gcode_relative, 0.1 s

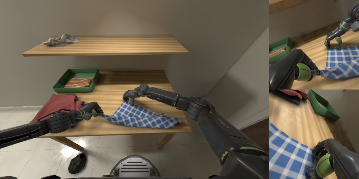R 532 50 16, 0 4 -100, 59 81 3, 44, tips 15 17 124, 21 76 125, 4 76 125, -13 77 121, -28 79 109. L 379 203 110, 13 -35 -93, -99 0 -13, 0, tips 15 -41 125, 17 -51 126, 4 -46 125, -13 -47 122, -27 -49 110. Base. Head 0 46. Camera 103 2 605, 70 0 -72, 0 -100 0

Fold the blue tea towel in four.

T1 G91 G1 X0.0 Y-0.1 Z-0.8 A0.0 B0.0 C0.0 S44.0
